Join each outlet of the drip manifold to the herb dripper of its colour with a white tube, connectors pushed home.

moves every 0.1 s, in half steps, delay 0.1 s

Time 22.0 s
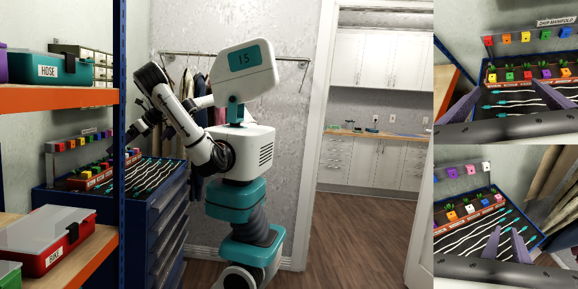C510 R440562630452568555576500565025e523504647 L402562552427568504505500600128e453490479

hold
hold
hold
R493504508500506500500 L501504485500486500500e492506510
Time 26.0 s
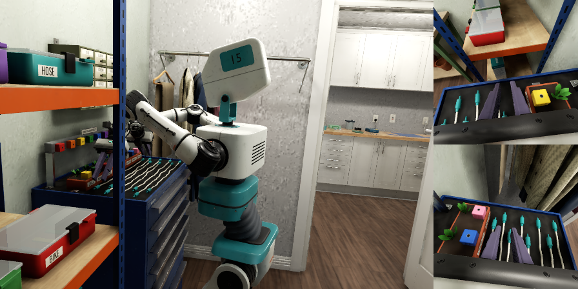C510 R412588652508570571599500488025e477527628 L394588527490571430401500514025e432513512

hold
R501500511 L504514514500500500494
R501502523 L506528527
R499504534 L506530532500498500500
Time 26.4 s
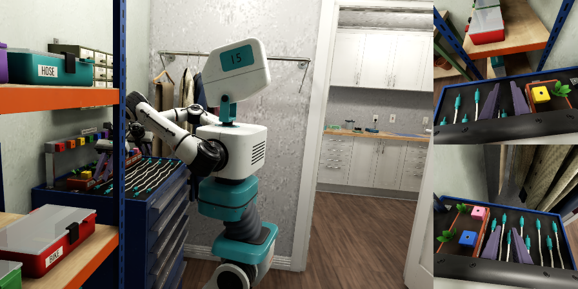C510 R412587653508570571599500488025e477527628 L395590529490571430401500514025e432514513

R500504538 L504526525
R501502542 L502528513
R501502542500498500500 L501530504
R500502538 L500526500
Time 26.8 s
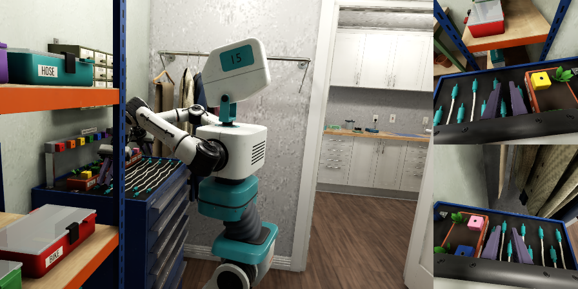C510 R412588662508570571599500489025e479528632 L395596534491571430401500513019e431519518

R500502532 L501516498
R501500523 L509508499
R500500519 L518502498
L524500498
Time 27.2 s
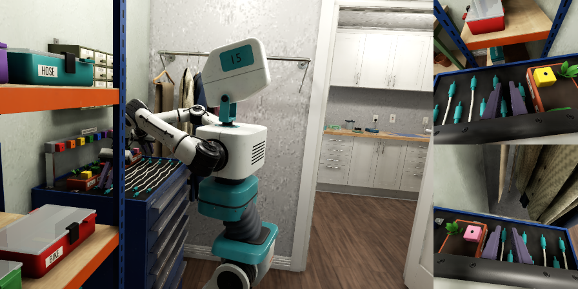C510 R413589669508571570599500489025e480529635 L397599534490571430401500513019e431520518

L522496497
L511482499
R500500500 L501470503500500500506
L499472516500498500500
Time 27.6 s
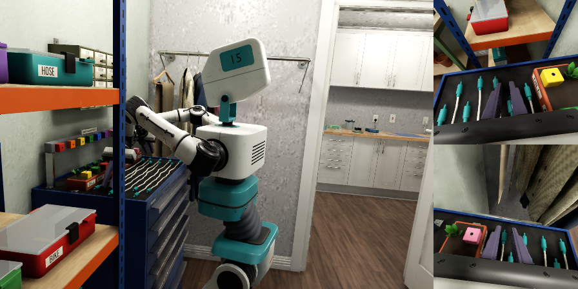C510 R412589669508570571599500489025e480529635 L400596533490571430401500513019e431518517

L499478529
L502480539498496499500
L501478540
L501482534500498500500
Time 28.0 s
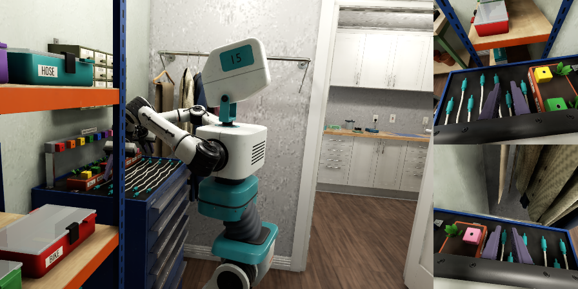C510 R412589669508570571599500489025e480529635 L400591540492571430401500511025e433518521

L500486525500498500500
L499492515
hold
hold
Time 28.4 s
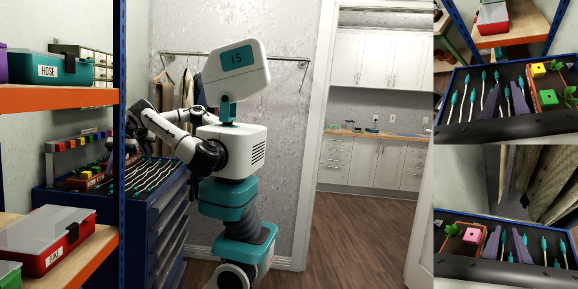C510 R412589669508570571599500489025e480529635 L400589545493571429400500510025e435521526

hold
R501520498500498500500 L500520500
R501538498 L500540500
R500544500500498500500 L500544500
R500538500 L500536500e498514506
